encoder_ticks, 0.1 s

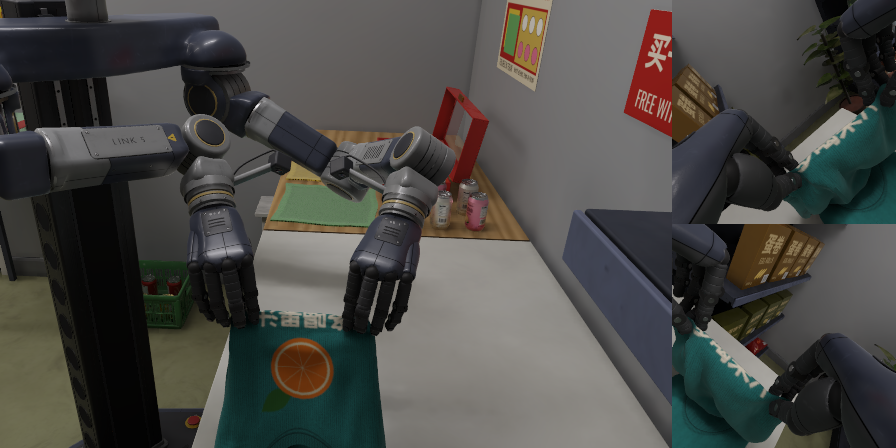R joints 17 98 -94 106 49 -104 121, 506 -70 1025, 27 -1 -96, 81 -54 23, 1, tips 14 35 125, 22 49 125, 4 52 126, -13 47 122, -28 49 109. L joints 20 70 -51 61 87 -73 -35, 609 18 1024, -2 -27 -96, -41 88 -24, 0, tips 18 -37 124, 22 -52 126, 5 -50 124, -12 -47 122, -28 -49 109. Torso joints 571. Base. Camera 958 -424 1420, -60 68 -42, 74 67 4
2244,3162,973,3256,2609,865,3421,1,14,35,125,22,49,125,4,52,126,-13,47,122,-28,49,109,2273,2847,1468,2743,3040,1217,1651,0,18,-37,124,22,-52,126,5,-50,124,-12,-47,122,-28,-49,109,571,0,0,2048

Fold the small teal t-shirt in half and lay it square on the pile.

2212,3170,937,3257,2619,865,3462,0,21,78,102,18,26,113,5,40,120,-12,47,122,-28,49,109,2300,2820,1462,2777,3036,1217,1648,0,21,-76,102,18,-25,113,5,-42,120,-12,-47,122,-28,-50,109,572,0,0,2048
